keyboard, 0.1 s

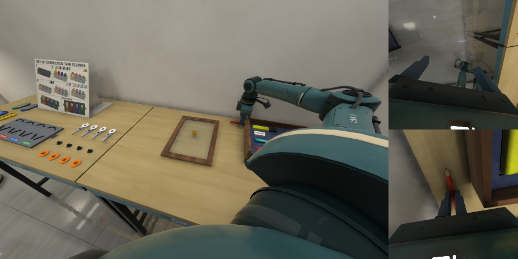R 258 415 568, 2 100 6, -31 7 -95, 11. L -594 147 -51, 0 100 0, 63 0 77, 110. Base. Head -38 39. Camera 434, 0 64 77, 100 0 0

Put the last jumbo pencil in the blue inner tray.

R> d5 r21 s4 x4
